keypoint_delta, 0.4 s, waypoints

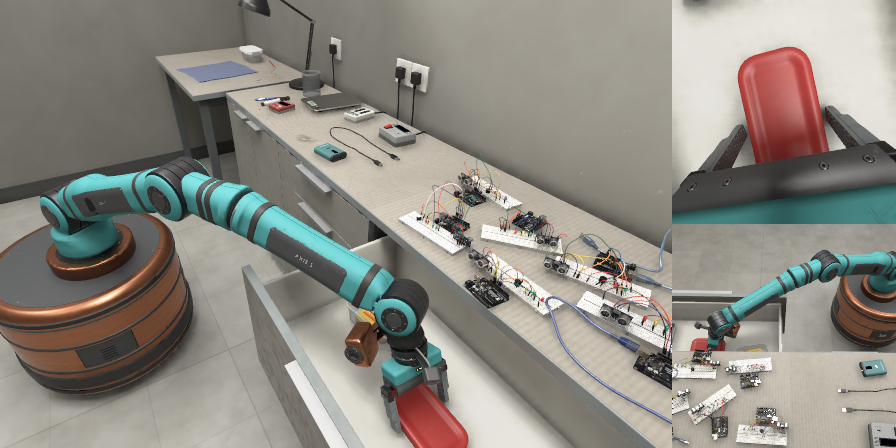R 161 738 422, 20 92 -33, -86 0 -51, 110. Camera 756, 0 57 82, 100 0 0

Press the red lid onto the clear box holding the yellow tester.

R501500500479500489519500512
